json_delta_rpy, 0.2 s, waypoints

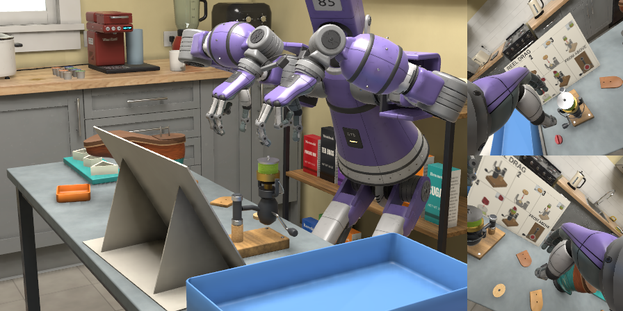R 523 -46 230, 0 0 -100, 94 -34 0, 46, tips 15 17 124, 24 77 125, 6 77 125, -10 40 66. L 609 165 252, 0 0 -100, -94 33 0, 61, tips 15 -9 125, 24 -84 125, 6 -84 126, -10 -40 66. Base. Camera 1777 1040 575, -73 -63 -24, -65 76 0

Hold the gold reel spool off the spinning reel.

{"right": {"position": {"x": 0.0, "y": 0.2, "z": -0.3}, "thumb": {"thumb_x": 0.1, "thumb_y": -0.1, "thumb_z": 0.0}, "index": {"index_x": 0.0, "index_y": -0.7, "index_z": 0.2}, "middle": {"middle_x": 0.0, "middle_y": -0.7, "middle_z": 0.2}, "ring": {"ring_x": 0.0, "ring_y": 0.0, "ring_z": -0.6}}, "left": {"position": {"x": -0.7, "y": -29.0, "z": -13.2}, "rotation": {"roll": -0.1, "pitch": 0.0, "yaw": 0.0}, "thumb": {"thumb_x": 0.1, "thumb_y": 0.2, "thumb_z": -0.4}, "index": {"index_x": 0.0, "index_y": -0.5, "index_z": 0.2}, "middle": {"middle_x": 0.0, "middle_y": -0.2, "middle_z": 0.0}, "ring": {"ring_x": 0.1, "ring_y": -0.1, "ring_z": -0.2}}, "base": {"forward": -0.1, "left": 0.2, "turn_left": 0.0}}
